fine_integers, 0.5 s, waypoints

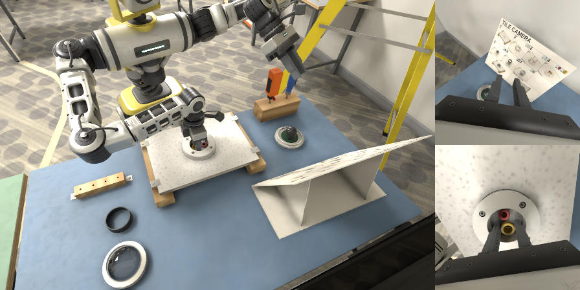R 333 19 68, 0 0 -100, 99 -17 0, 30. L 452 305 341, 72 27 -64, 34 -94 -1, 24. Base. Camera 814 -197 705, -54 34 -77, 53 85 1
33317,1935,6811,23993,20279,46,2966,45248,30466,34087,-26764,-4636,-12441,2434,0,0,0

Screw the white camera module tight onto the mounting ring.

33297,1831,7768,23994,20286,37,3270,45157,30643,33158,-26892,-4923,-12055,2934,-15,-3,3
